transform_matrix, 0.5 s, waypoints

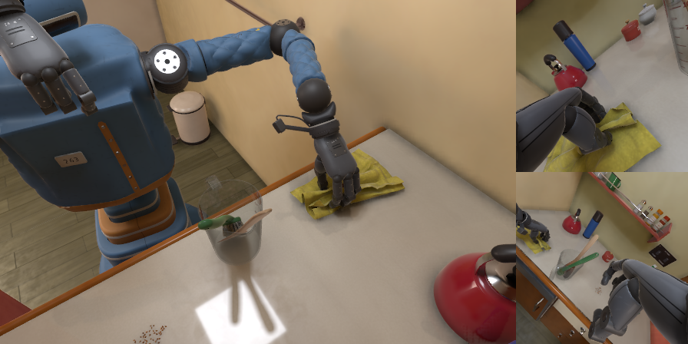R 410 80 315, 0 0 -100, 94 35 0, 28, tips 17 16 108, 27 77 109, 6 44 75, -13 40 66. L 528 494 21, 11 -4 -99, -99 -11 -11, 25, tips 17 -29 123, 26 -70 125, 6 -70 125, -14 -65 121. Camera 897 199 602, -64 22 -74, 38 92 -5
right matrix: -0.348 0.937 0.002 0.410 0.937 0.348 -0.003 0.080 -0.003 0.001 -1.000 0.315; gripper: 0.028; thumb: 0.017 0.016 0.108; index: 0.027 0.077 0.109; middle: 0.006 0.044 0.075; ring: -0.013 0.040 0.066
left matrix: 0.103 -0.988 0.112 0.528 -0.993 -0.108 -0.041 0.494 0.053 -0.107 -0.993 0.021; gripper: 0.025; thumb: 0.017 -0.029 0.123; index: 0.026 -0.070 0.125; middle: 0.006 -0.070 0.125; ring: -0.014 -0.065 0.121

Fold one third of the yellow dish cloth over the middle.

right matrix: -0.350 0.937 0.010 0.409 0.937 0.351 -0.006 0.080 -0.009 0.008 -1.000 0.314; middle: 0.006 0.044 0.074; ring: -0.013 0.041 0.066
left matrix: 0.106 -0.994 0.029 0.518 -0.994 -0.107 -0.032 0.491 0.035 -0.026 -0.999 0.015; thumb: 0.017 -0.028 0.123; index: 0.025 -0.069 0.125; middle: 0.006 -0.071 0.124; ring: -0.014 -0.066 0.121
